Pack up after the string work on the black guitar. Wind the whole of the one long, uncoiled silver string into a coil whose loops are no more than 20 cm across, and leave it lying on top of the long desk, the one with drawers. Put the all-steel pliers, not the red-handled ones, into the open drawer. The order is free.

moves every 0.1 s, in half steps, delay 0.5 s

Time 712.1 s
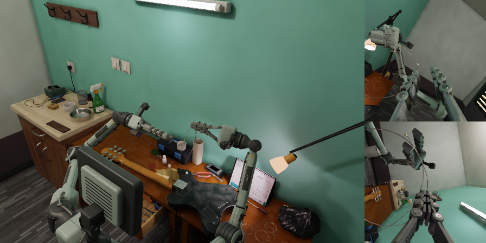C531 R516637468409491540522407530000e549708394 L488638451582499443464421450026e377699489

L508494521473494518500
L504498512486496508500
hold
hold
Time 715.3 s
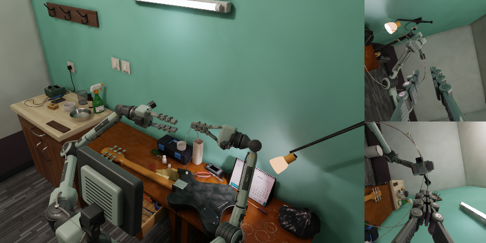C531 R516637468409491540522407530000e549708394 L493635464588499453496400496026e375692488

hold
hold
hold
hold
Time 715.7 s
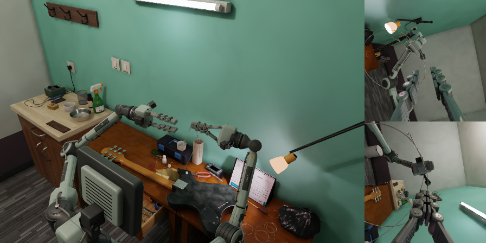C531 R516637468409491540522407530000e549708394 L493635464588499453496400496026e375692488

hold
hold
hold
hold
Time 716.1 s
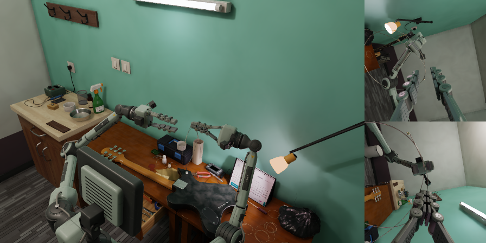C531 R516637468409491540522407530000e549708394 L493635464588499453496400496026e375692488

hold
hold
hold
hold
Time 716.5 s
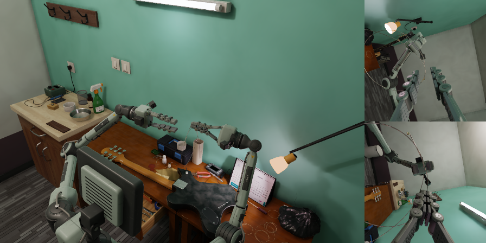C531 R516637468409491540522407530000e549708394 L493635464588499453496400496026e375692488

hold
hold
L510518517486500511497
L522540533471502522500
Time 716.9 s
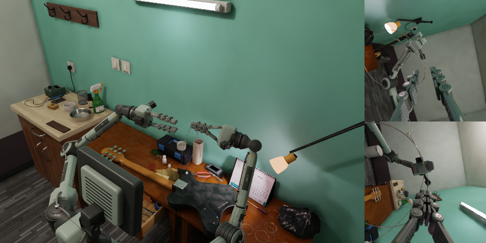C531 R516637468409491540522407530000e549708394 L493635464588499453496400496026e375692488

L533560550459504528500
L537572560450506533500
L540574563445506536500
L541576564443504540500
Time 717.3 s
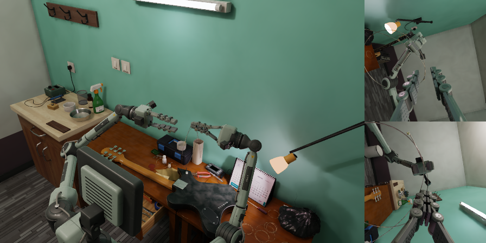C531 R516637468409491540522407530000e549708394 L494636465588500453500400500026e375692488

L541576564443504540500
L541576564444504539500
L540572560449504536500
L539564548456502531500
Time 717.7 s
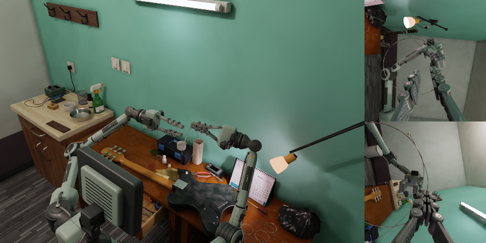C531 R516637468409491540522407530000e549708394 L501651477585503448524409535023e380695489

L538544524470500520500
L539522498486500511500
L537508482
L533502478500498500477
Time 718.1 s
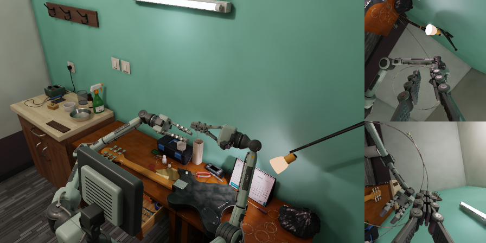C531 R516637468409491540522407530000e549708394 L510667491582505443549442565023e390698491

L519500486500498500500
L506500495
L498498501500500500500
L498500501
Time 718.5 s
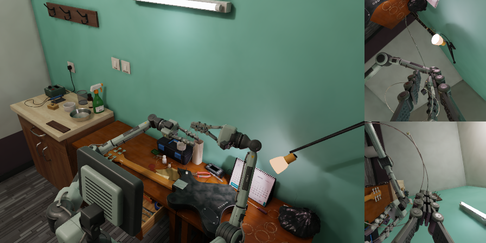C531 R516637468409491540522407530000e549708394 L519674492581505442555458572023e398699491

L500500500
hold
hold
hold
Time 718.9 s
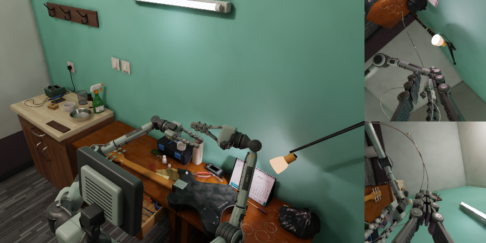C531 R516637468409491540522407530000e549708394 L521674491581505442554458573018e399699491

hold
hold
hold
hold
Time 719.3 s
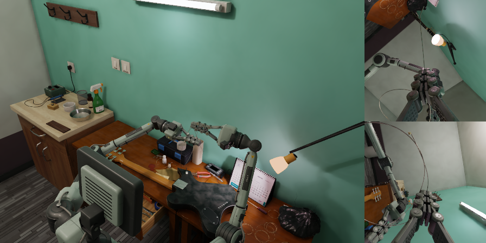C531 R516637468409491540522407530000e549708394 L521674491581505442554458573000e399699491

hold
L502514506
L506528511
L507534512
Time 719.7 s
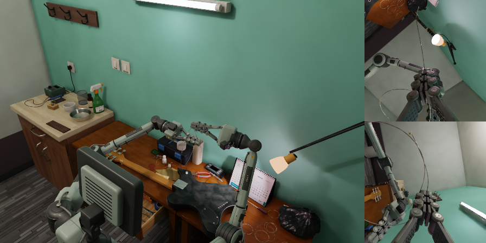C531 R516637468409491540522407530000e549708394 L521674491581505442554458573000e399699491

L507534510
L506532511
L506530511
L505522506e506502501
L504516505
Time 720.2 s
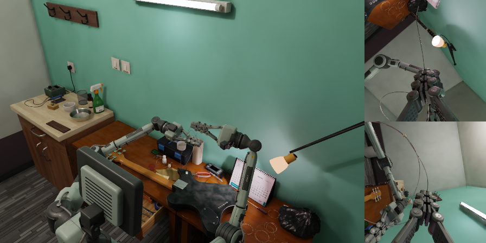C531 R516637468409491540522407530000e549708394 L522678492581505442554458573000e400701490

hold
hold
hold
hold
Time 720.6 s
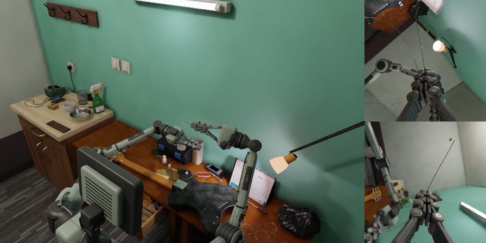C531 R516637468409491540522407530000e549708394 L523685494581504442554458573000e401704490

L500500500
hold
hold
hold
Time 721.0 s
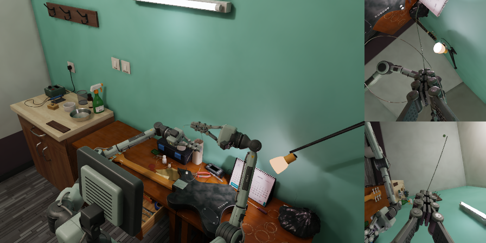C531 R516637468409491540522407530000e549708394 L523686495581504442554458573000e402704490

hold
hold
hold
hold
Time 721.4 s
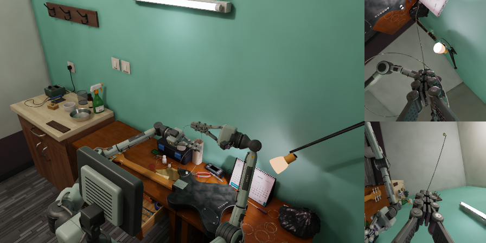C531 R516637468409491540522407530000e549708394 L523686495581505442554458573000e401704490

hold
hold
hold
hold
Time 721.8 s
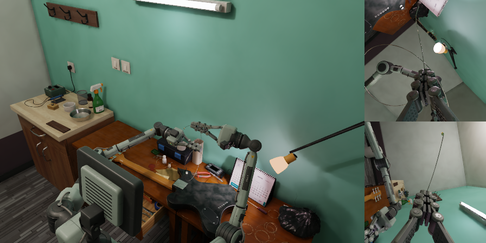C531 R516637468409491540522407530000e549708394 L523686495581505442554458573000e401704490

hold
hold
hold
hold
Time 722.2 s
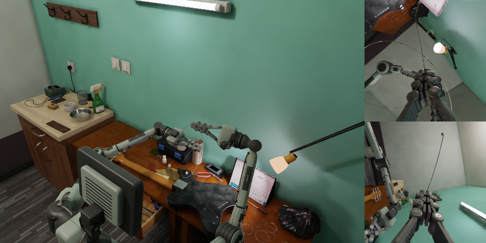C531 R516637468409491540522407530000e549708394 L523686495581505442554458573000e401704490

hold
hold
hold
hold
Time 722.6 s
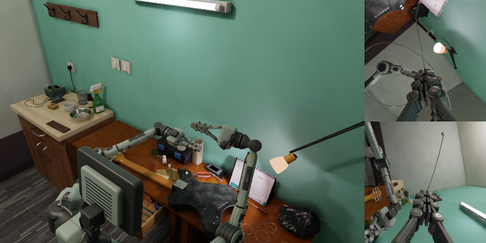C531 R516637468409491540522407530000e549708394 L523686495581505442554458573000e401704490

hold
hold
hold
hold
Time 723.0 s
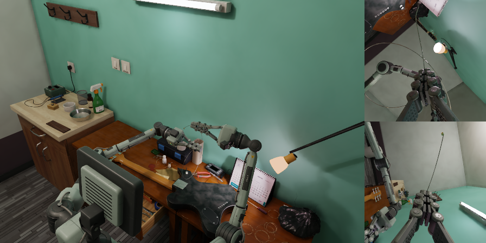C531 R516637468409491540522407530000e549708394 L523686495581505442554458573000e401704490

hold
hold
hold
hold
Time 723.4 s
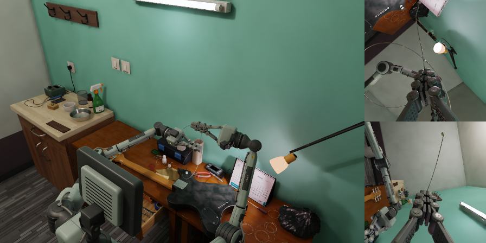C531 R516637468409491540522407530000e549708394 L523686495581505442554458573000e401704490

R502496499497502502500 L498496501506500495500
R502490499492504506500 L494492502514500489500
R503484500486506511500 L491490502520502483500
R503478500481506514500 L490486503526502478500
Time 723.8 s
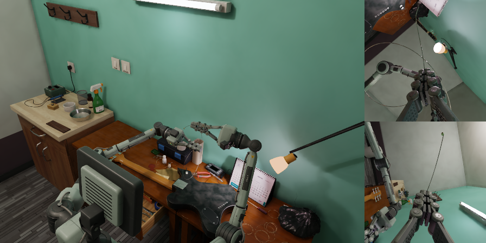C531 R516637468409491540522407530000e549708394 L523686495581505442554458573000e401704490

R504472499478508517500 L488484504536502471500
R505466496472510519500 L484480502544502465500
R504462495468512521500 L479478496548502461500
R502458493467512522500 L476478488553502458500
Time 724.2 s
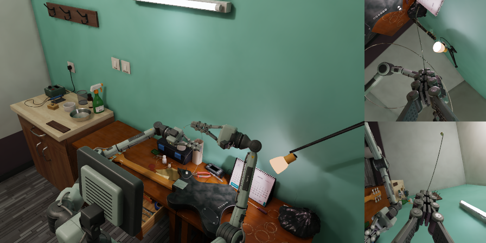C531 R516636468410490542526409533000e550708392 L523685495581504442552450569000e401705490

R500454490467512522500 L473480480560504453500
R498452487468512521500 L468484471564504452500
R494450485468512521500 L463486458567502450500
R491448482470510520500 L459488446572502446500
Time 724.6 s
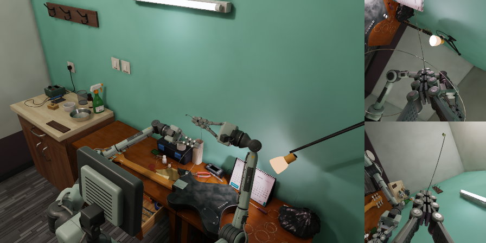C531 R517629468415487551540422548000e553706389 L519681496581502442537422550000e400707490

R488446477472510519500 L455496434577502442500
R485446474472512519500 L454504425578502441500
R482444469473510518500 L453512418580502440500
R482444469476510515500 L454518415582502439500
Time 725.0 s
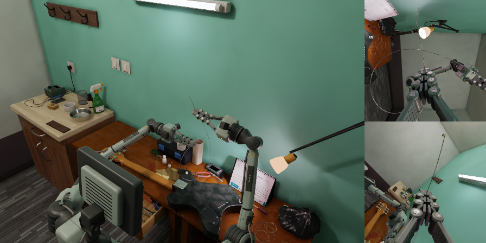C531 R517619466422488561556443560000e557698384 L513677490580501440506400507000e394711490

R478448467478510514500 L455532414582502439500
R475450464480508513500 L459544416582502439500e453556470
R474452462483506510500 L463558420580502440500
R474454462487506510500 L468570424577504442500
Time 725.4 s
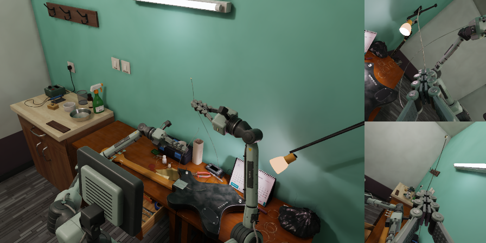C531 R514607460429492570568466565000e559686378 L503676475580501441465420451000e383720487

R471458462489506508500 L472582429575504444500
R470462460490504507500 L477590432574502445500
R470464460493502508500 L480594440569502448500
R474468465495502506500 L485592446564502455500
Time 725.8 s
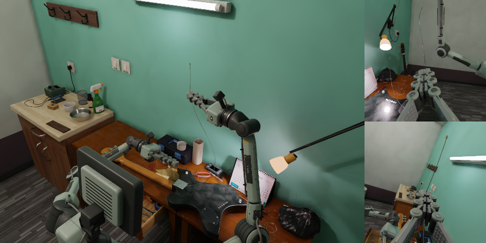C531 R509596453434497575575484565000e558674373 L494684456581500441442486420000e372732480

R477474470495502504500 L489582456554502462500
R481480474495500504500 L491568464543502468500
R486484481498500504500 L492552473534502475500
R490490487 L494538482525500484522
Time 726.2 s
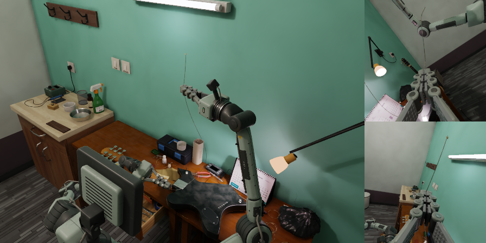C531 R502587444437499578578494563000e557665368 L488702441581500441450553432000e365749468

R494494492500500500500 L497520490514500492500
hold
hold
hold
